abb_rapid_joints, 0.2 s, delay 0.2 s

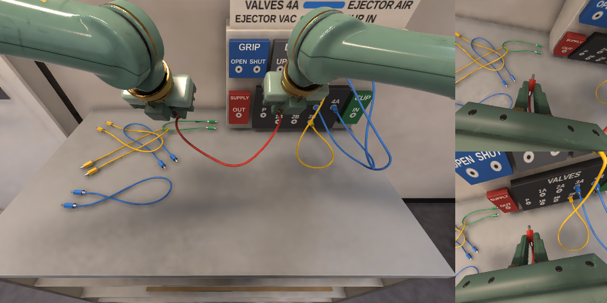R joints 111 35 -88 111 99 -103 107, 576 -125 1029, 56 1 -83, 2 -100 0, 12. L joints 140 31 -117 118 101 -74 104, 541 110 1041, 57 -5 -82, -10 -100 0, 12. Torso joints 250. Base. Head 0 46. Camera 185 0 1285, 69 0 -72, 0 -100 0
T_ROB_R: MoveAbsJ [111.2,35.3,-87.9,110.6,98.9,-102.7,107.0], vmax, fine, tool0;
T_ROB_R: g_MoveTo 11.8;
T_ROB_L: MoveAbsJ [139.7,31.3,-117.3,117.8,100.8,-74.3,104.1], vmax, fine, tool0;
T_ROB_L: g_MoveTo 11.8;
Set_torso [250.0];
Set_base [0.0,0.0,0.0];
Set_head [0.0,46.0];

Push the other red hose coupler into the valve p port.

T_ROB_R: MoveAbsJ [99.7,29.8,-88.5,95.0,83.5,-91.8,96.5], vmax, fine, tool0;
T_ROB_R: g_MoveTo 0.0;
T_ROB_L: MoveAbsJ [134.0,26.0,-116.8,107.2,98.7,-72.3,100.3], vmax, fine, tool0;
T_ROB_L: g_MoveTo 0.0;
Set_base [0.1,-0.1,0.0];
Set_head [0.0,45.9];
